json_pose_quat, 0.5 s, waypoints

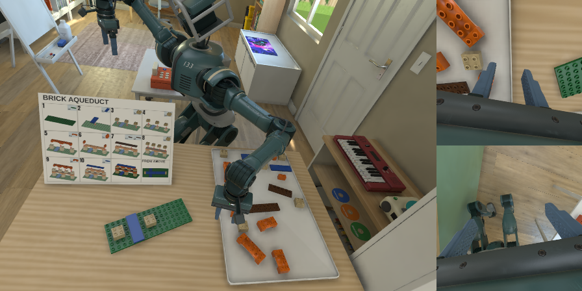R 359 -211 1074, 0 0 -100, 0 -100 0, 110. L 298 640 866, 1 -1 -100, 72 -69 1, 42. Base. Camera 645 894 1526, -52 -54 -66, -80 57 17
{"right": {"position": [0.359, -0.211, 1.074], "rotation": [0.000, -1.000, 0.000, 0.000], "gripper": 0.110}, "left": {"position": [0.298, 0.640, 0.866], "rotation": [0.004, 0.920, 0.391, 0.003], "gripper": 0.042}, "base": [0.000, 0.000, 0.000]}

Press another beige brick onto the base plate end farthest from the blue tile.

{"left": {"position": [0.241, 0.678, 0.849], "rotation": [-0.001, 0.860, 0.510, -0.001]}}
